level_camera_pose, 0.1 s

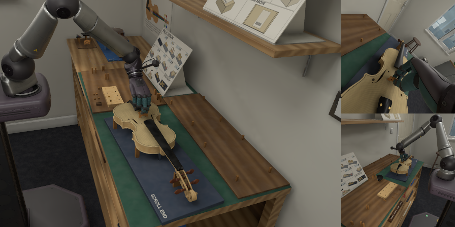R -62 632 1058, 3 100 -9, 43 -9 -90, 0, tips 15 39 125, 23 51 125, 6 52 125, -10 43 56, -22 42 51. Base. Camera 775, 4 52 86, 100 -8 0
R485658515503600491543491410000t500500500i500500500m500500500r500500500l500500500 B500500500

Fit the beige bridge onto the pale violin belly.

Rt501514495i499494498m500493497l501500500
